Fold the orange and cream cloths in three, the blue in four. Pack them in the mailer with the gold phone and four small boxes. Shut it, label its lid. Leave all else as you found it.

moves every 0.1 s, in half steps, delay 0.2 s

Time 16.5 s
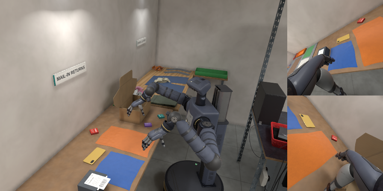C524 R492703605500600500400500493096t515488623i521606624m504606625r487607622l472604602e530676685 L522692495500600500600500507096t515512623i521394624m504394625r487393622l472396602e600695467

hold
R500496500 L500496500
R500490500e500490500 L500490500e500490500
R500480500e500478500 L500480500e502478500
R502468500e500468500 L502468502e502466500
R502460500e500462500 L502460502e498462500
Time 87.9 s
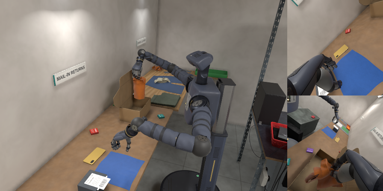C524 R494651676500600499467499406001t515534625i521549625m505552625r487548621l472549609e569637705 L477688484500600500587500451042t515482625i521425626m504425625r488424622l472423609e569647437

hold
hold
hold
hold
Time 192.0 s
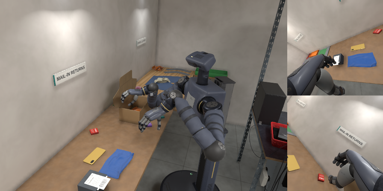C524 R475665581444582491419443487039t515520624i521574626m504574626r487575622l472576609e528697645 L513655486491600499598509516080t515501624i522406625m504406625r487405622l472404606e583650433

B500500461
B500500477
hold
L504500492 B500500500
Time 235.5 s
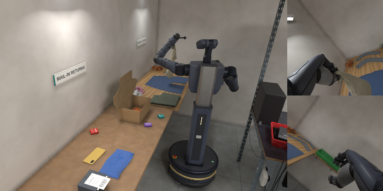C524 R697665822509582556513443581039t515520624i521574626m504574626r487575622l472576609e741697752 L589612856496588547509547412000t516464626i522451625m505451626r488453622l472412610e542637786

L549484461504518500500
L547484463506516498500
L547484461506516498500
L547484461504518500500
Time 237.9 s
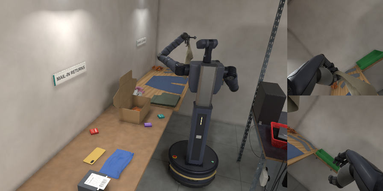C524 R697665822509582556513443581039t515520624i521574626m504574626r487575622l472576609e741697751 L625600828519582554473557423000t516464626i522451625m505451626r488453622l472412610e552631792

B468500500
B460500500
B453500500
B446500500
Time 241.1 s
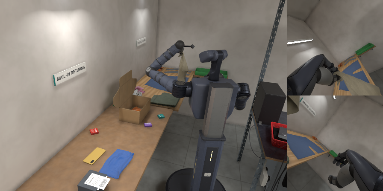C524 R657666713499582557499443582039t515520624i521574626m504574626r487575622l472576609e712697651 L584600707509582557486557419000t516464626i522451625m505451626r488453622l472412610e518631658

B500500568
B500500572
R498498498 B500500575
L498498498 B500500577
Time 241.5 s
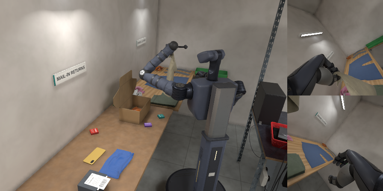C524 R626666716487582556481443580039t515520624i521574626m504574626r487575622l472576609e691697669 L557600695496582557505557418000t516464626i522451625m505451626r488453622l472412610e502631629

B500500580
R500500500 B500500583
B500500584
B500500585
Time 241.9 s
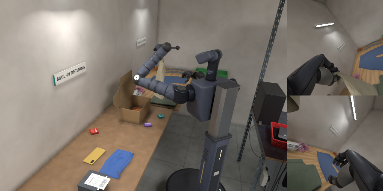C524 R593665712474582551463443573039t515520624i521574626m504574626r487575622l472576609e667697683 L531600675483582555524557422000t516464626i522451625m505451626r488453622l472412610e493631598

B500500585
B500500585
B500500584
B500500583
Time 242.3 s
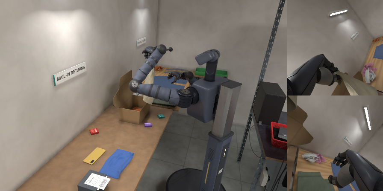C524 R564666702464582544447443563039t515520624i521574626m504574626r487575622l472576609e646697688 L512600651471582550541557429000t516463625i522451625m505453625r488453622l472412610e492631572

B500500581
B500500579
L502500500 B500500576
B500500572
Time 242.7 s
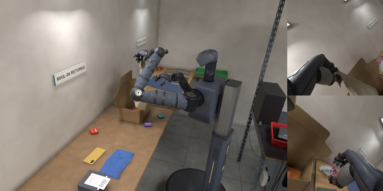C524 R535666683454582533433443548039t515520624i521574626m504574626r487575622l472576609e618697690 L497600620460582541557557441000t516463625i522451625m505454624r488453622l472412610e497631539

B500500568
B500500564
B500500560
B500500555
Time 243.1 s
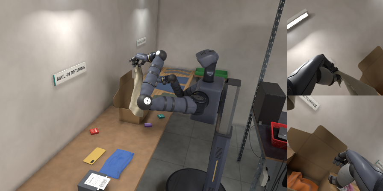C524 R514665660448582523424443532039t515520624i521574626m504574626r487575622l472576609e594697686 L491600591452582531569557455000t516463625i522451625m505454624r488453622l472412610e509631512

R502500502 B500500549
B500500543
L500500504 B500500537
B500500531
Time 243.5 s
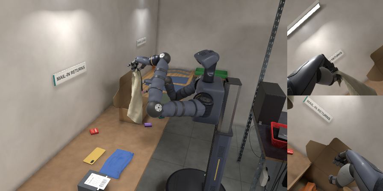C524 R502665640445582513420443519039t515520624i521574626m504574626r487575622l472576609e576697679 L491600568447582523575557467000t516463625i522451625m505455624r488453622l472412610e522631493

B500500525
R500500502 B500500518
B500500511
R502500504 L502498504 B501500505
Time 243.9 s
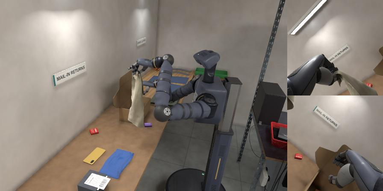C524 R496666627443582508419443511039t515520624i521574626m504574626r487575622l472576609e565697673 L492600554445582517578557476000t516463625i522450625m505455624r488453622l472412610e531631482

B508500501
R500500502 L500500502 B519500500
B526500500
B521500500
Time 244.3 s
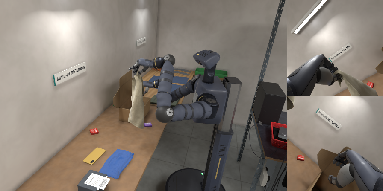C524 R495665626443582507419443509039t515520624i521574626m504574626r487575622l472576609e561697673 L492600553445582516578558477000t516463625i522450625m505455624r488453622l472412610e528631482

hold
hold
hold
hold
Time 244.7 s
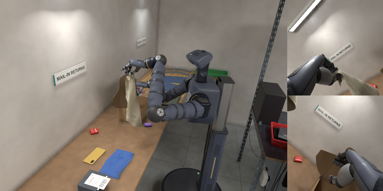C524 R484667627444583507418444509039t515520624i521574626m504574626r487575622l472576609e555697673 L481602554446582516579557477000t516463625i522450625m505455624r488453622l472412610e523631483

hold
hold
hold
L506496500
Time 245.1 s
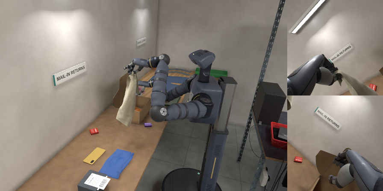C524 R487666626443582507418443509039t515520624i521574626m504574626r487575622l472576609e556697673 L484600554445582516579557477000t516463625i522450625m505455624r488453622l472412610e523631482

hold
hold
hold
hold
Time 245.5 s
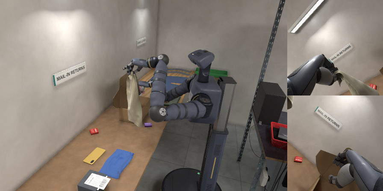C524 R487665626443582507419443509039t515520624i521574626m504574626r487575622l472576609e556697673 L484600554445582516578557477000t516463625i522450625m505455624r488453622l472412610e523631483

hold
hold
hold
hold
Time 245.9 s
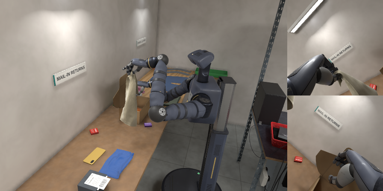C524 R487666626443582507418443509039t515520624i521574626m504574626r487575622l472576609e556697673 L484600554445582516579557477000t516463625i522450625m505455624r488453622l472412610e523631483

hold
hold
hold
hold
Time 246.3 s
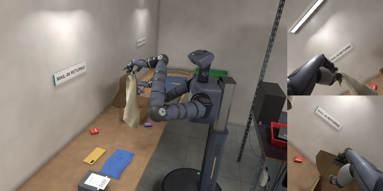C524 R487666626443582507418443509039t515520624i521574626m504574626r487575622l472576609e556697673 L484600554445582516579557477000t516463625i522450625m505455624r488453622l472412610e523631483

hold
hold
hold
hold
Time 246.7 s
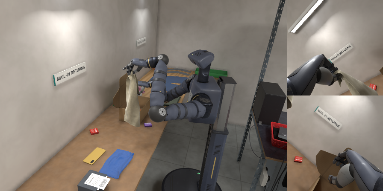C524 R487665626443582507418443509039t515520624i521574626m504574626r487575622l472576609e556697673 L484600554445582516579557477000t516463625i522450625m505455624r488453622l472412610e523631483

hold
hold
hold
hold
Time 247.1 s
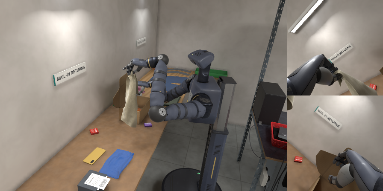C524 R487665626443582507418443509039t515520624i521574626m504574626r487575622l472576609e556697673 L484600554445582516579557477000t516463625i522450625m505455624r488453622l472412610e523631483

hold
hold
hold
hold
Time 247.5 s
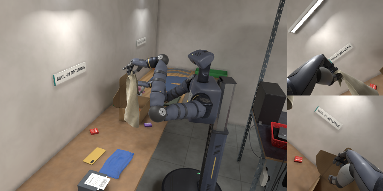C524 R487665626443582507418443509039t515520624i521574626m504574626r487575622l472576609e556697673 L484600554445582516579557477000t516463625i522450625m505455624r488453622l472412610e523631483

hold
hold
hold
hold
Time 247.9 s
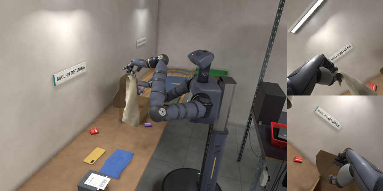C524 R487665626443582507418443509039t515520624i521574626m504574626r487575622l472576609e556697673 L484600554445582516579557477000t516463625i522450625m505455624r488453622l472412610e523631483

hold
hold
hold
hold
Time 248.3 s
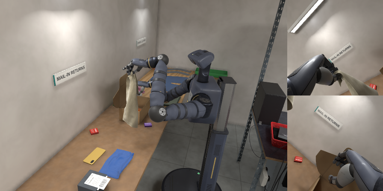C524 R487665626443582507418443509039t515520624i521574626m504574626r487575622l472576609e556697673 L484600554445582516579557477000t516463625i522450625m505455624r488453622l472412610e523631483

hold
hold
hold
hold
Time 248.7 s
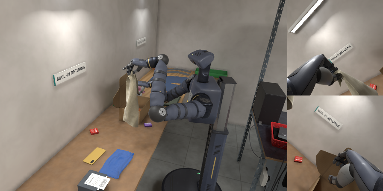C524 R487665626443582507418443509039t515520624i521574626m504574626r487575622l472576609e556697673 L484600554445582516579557477000t516463625i522450625m505455624r488453622l472412610e523631483

hold
hold
hold
hold
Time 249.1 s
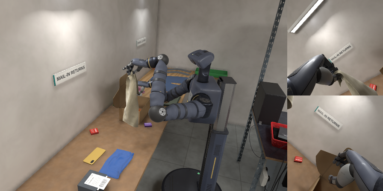C524 R487665626443582507418443509039t515520624i521574626m504574626r487575622l472576609e556697673 L484600554445582516579557477000t516463625i522450625m505455624r488453622l472412610e523631483

hold
hold
hold
hold
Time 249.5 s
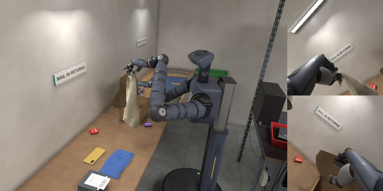C524 R487665626443582507418443509039t515520624i521574626m504574626r487575622l472576609e556697673 L484600554445582516579557477000t516463625i522450625m505455624r488453622l472412610e523631483

hold
hold
hold
hold
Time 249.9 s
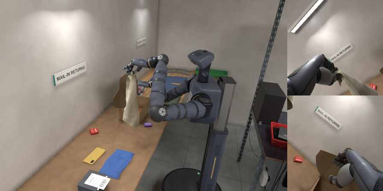C524 R487665626443582507418443509039t515520624i521574626m504574626r487575622l472576609e556697673 L484600554445582516579557477000t516463625i522450625m505455624r488453622l472412610e523631483

hold
hold
hold
hold
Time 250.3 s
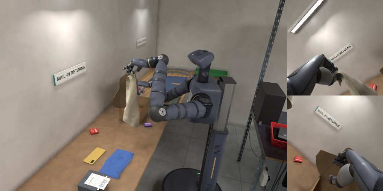C524 R487665626443582507418443509039t515520624i521574626m504574626r487575622l472576609e556697673 L484600554445582516579557477000t516463625i522450625m505455624r488453622l472412610e523631483

hold
hold
hold
hold
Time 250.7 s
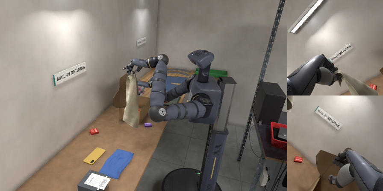C524 R487665626443582507418443509039t515520624i521574626m504574626r487575622l472576609e556697673 L484600554445582516579557477000t516463625i522450625m505455624r488453622l472412610e523631483

hold
hold
hold
hold
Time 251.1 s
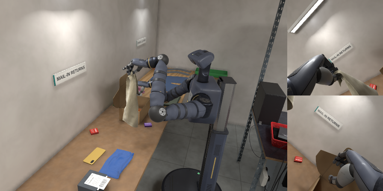C524 R487665626443582507418443509039t515520624i521574626m504574626r487575622l472576609e556697673 L484600554445582516579557477000t516463625i522450625m505455624r488453622l472412610e523631483

hold
hold
hold
hold
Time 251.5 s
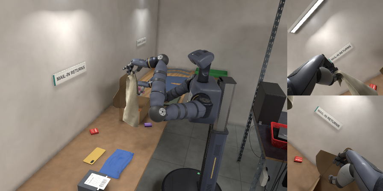C524 R487665626443582507418443509039t515520624i521574626m504574626r487575622l472576609e556697673 L484600554445582516579557477000t516463625i522450625m505455624r488453622l472412610e523631483

hold
hold
R498496492494494494500 L498506502500506500500
R494490486488488488500t500499500i500501500l500501500 L494512504500514500500
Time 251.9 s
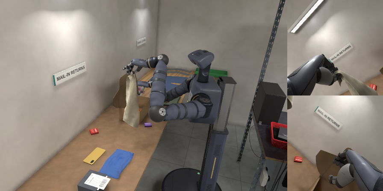C524 R487665626443582507418443509039t515520624i521574626m504574626r487575622l472576609e556697673 L484600554445582516579557477000t516463625i522450625m505455624r488453622l472412610e523631483

R492488484486486488500 L492516504500516500500
R492488482486488488500 L490516504500516500500
R492490482484488486500 L492516506500516500500
R492490484484486486500m500501500r500501500 L492514506502516500500
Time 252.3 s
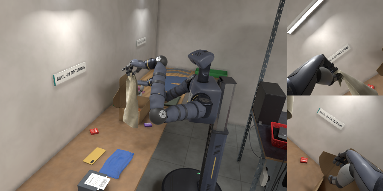C524 R486664624449586497414449507040t515519624i521575626m504574626r487575622l472577609e553696672 L483602555446582520576557470000t516463625i522450625m505455624r488453622l472412610e524635481

R492490486486486488500 L492514506502518500500
R494488484486488488500 L492514506500518500500
R494490482486488486500 L492514506500516500500
R492490482486486486500 L492516506500516500500
